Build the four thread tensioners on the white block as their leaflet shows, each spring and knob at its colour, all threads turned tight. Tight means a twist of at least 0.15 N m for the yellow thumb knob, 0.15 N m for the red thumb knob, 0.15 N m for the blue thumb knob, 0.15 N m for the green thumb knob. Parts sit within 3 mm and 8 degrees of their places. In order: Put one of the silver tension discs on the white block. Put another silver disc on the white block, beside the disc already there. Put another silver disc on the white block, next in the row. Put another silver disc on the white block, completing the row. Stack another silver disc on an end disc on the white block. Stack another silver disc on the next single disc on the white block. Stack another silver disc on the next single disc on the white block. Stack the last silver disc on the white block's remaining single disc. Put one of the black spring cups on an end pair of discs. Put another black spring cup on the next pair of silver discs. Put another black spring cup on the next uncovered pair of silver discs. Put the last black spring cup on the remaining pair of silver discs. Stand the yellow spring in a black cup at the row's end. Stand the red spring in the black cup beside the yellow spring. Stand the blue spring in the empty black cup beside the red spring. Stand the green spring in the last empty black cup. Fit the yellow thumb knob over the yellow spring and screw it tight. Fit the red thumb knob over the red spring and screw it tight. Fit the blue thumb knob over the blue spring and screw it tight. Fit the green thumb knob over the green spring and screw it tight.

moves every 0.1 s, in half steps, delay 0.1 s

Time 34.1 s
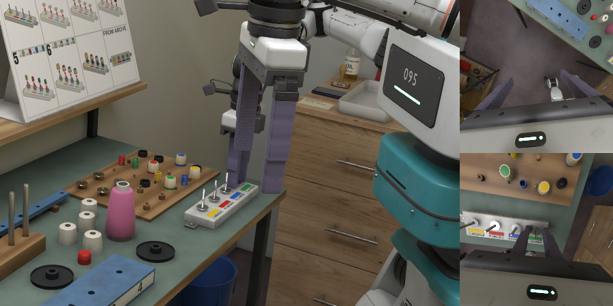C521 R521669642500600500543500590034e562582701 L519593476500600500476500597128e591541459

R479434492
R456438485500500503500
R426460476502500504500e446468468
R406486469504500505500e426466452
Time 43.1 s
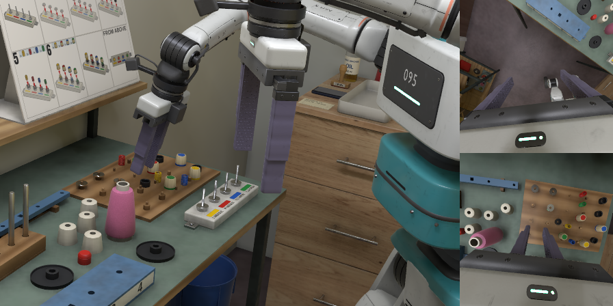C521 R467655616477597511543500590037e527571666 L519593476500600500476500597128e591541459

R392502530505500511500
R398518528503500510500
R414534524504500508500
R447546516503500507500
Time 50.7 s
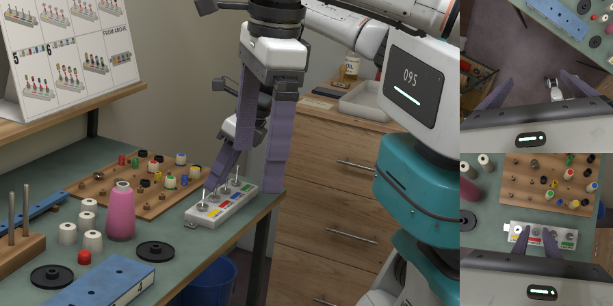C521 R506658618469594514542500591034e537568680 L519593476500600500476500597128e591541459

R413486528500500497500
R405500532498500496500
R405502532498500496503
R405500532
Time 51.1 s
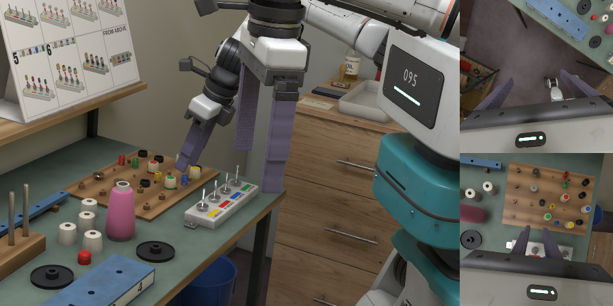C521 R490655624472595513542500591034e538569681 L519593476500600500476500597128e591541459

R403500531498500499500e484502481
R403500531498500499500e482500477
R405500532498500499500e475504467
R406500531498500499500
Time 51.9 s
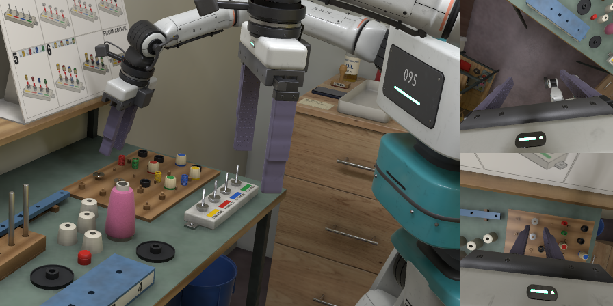C521 R447657638477597511543500590037e526576665 L519593476500600500476500597128e591541459

R485542504
R498526499
hold
hold
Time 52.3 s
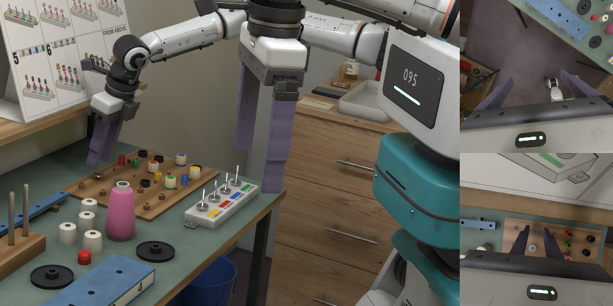C521 R444664639477597511543500590037e525579663 L519593476500600500476500597128e591541459

hold
hold
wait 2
R500512497
R499524494
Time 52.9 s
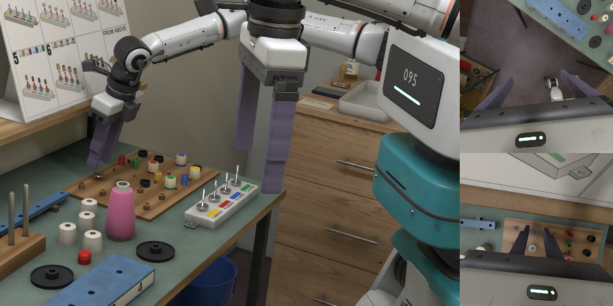C521 R444665639476597511543500590037e525579663 L519593476500600500476500597128e591541459

R501530496
R501528498
R500516500
hold
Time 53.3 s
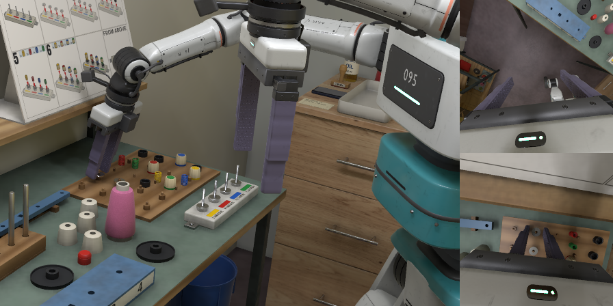C521 R444671638476597511543500590037e524582662 L519593476500600500476500597128e591541459

hold
R501500498500500500463
hold
R500500500
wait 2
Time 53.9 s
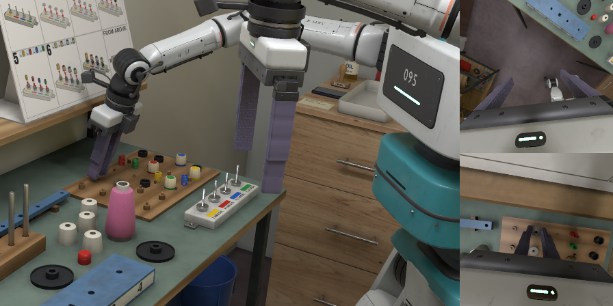C521 R444671638476596511543500590024e524582662 L519593476500600500476500597128e591541459

hold
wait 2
R500478500
R500452500
R507430500
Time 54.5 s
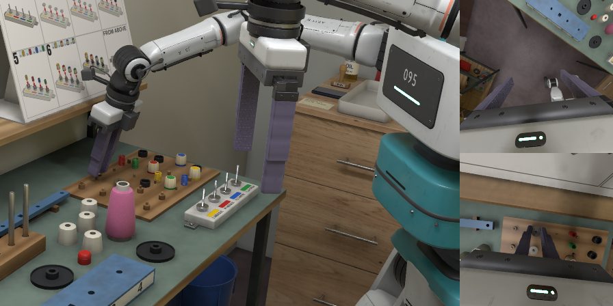C521 R444668638476596511543500590024e525581662 L519593476500600500476500597128e591541459

R521424498
R552444493
R580472492e534464552
R596492491e539474555
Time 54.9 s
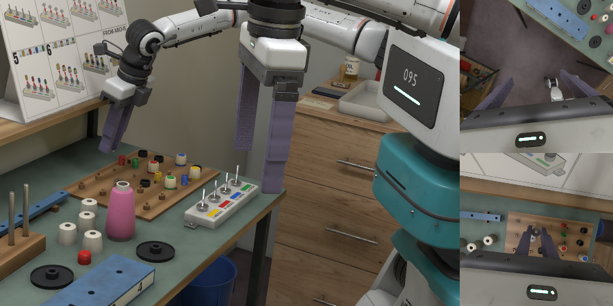C521 R452654637476596511543500590024e528574669 L519593476500600500476500597128e591541459

R600498488
R600502488
R600502488
R603502488
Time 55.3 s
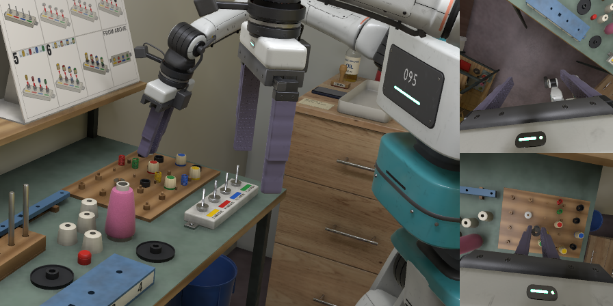C521 R476654634475596511543501590024e539570683 L519593476500600500476500597128e591541459

R603502488
R601504490
R600504488e527502524
R598502487e523500519
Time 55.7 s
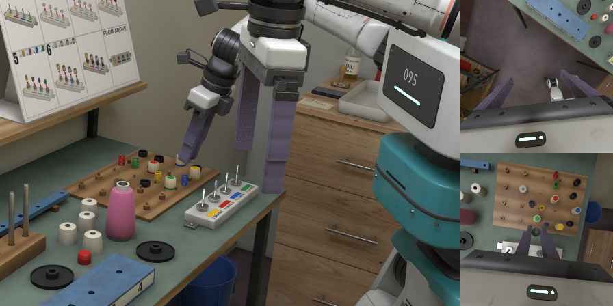C521 R495654632475596511543501590024e545571689 L519593476500600500476500597128e591541459

R593502488
R569508493
R542512496
R521510498
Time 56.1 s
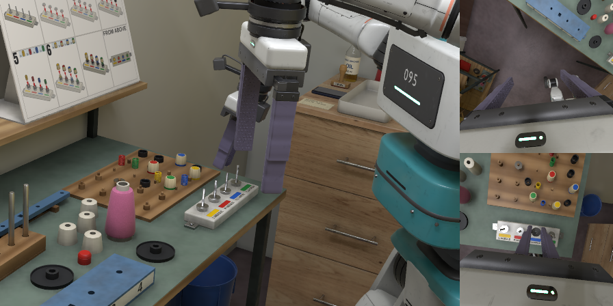C521 R513655630476596511543500590024e549573693 L519593476500600500476500597128e591541459

hold
hold
hold
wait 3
R501508498
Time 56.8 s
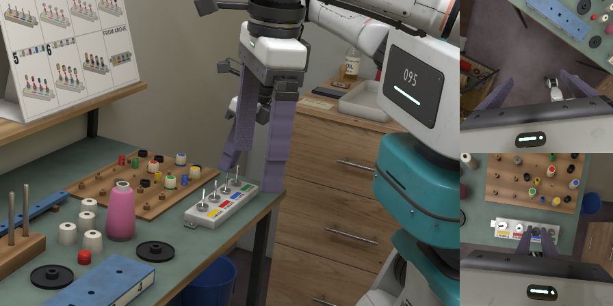C521 R514655630476597511543500590024e549573693 L519593476500600500476500597128e591541459

R501514498
R500518500
R498522499
R500534500
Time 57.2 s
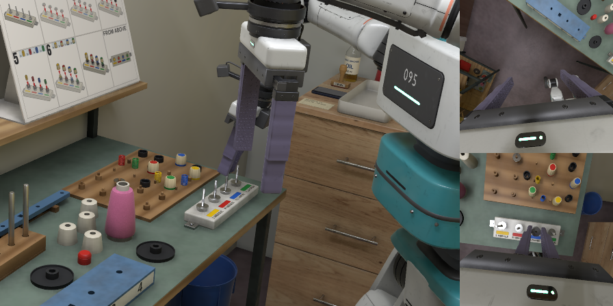C521 R514659630476597511543500590024e548574692 L519593476500600500476500597128e591541459

R500540500e492522497
R500538500
R500530500
R500516500
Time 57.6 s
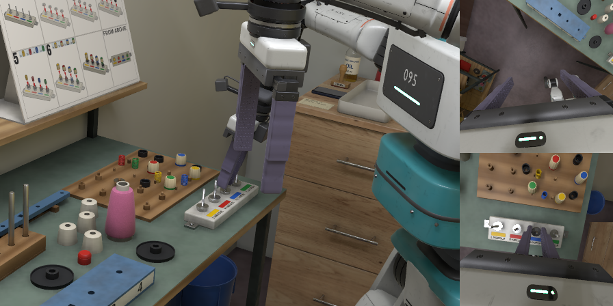C521 R514666630476597511543500590024e547577691 L519593476500600500476500597128e591541459

hold
hold
R501500498500500500510
hold
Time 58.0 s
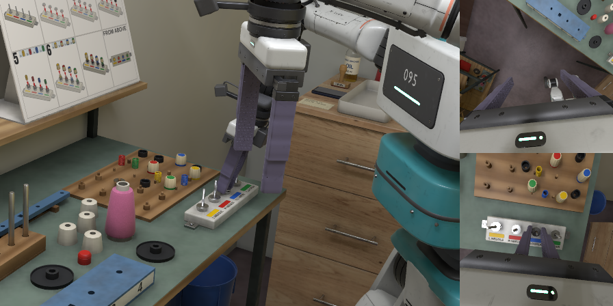C521 R514668630476597511543500590024e546578691 L519593476500600500476500597128e591541459

hold
hold
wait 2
R500478500
R496454502
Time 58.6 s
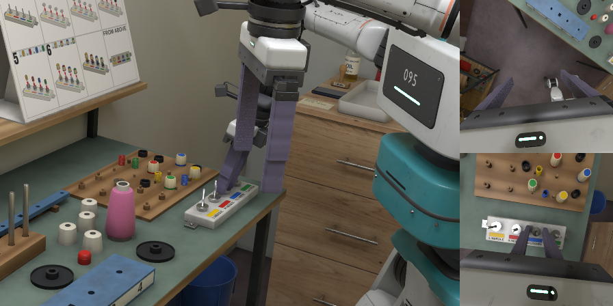C521 R514667630476597511543500590034e547577691 L519593476500600500476500597128e591541459

R476442502498500496500
R452446502497500493500
R426466503497500490500
R409490503495500489500
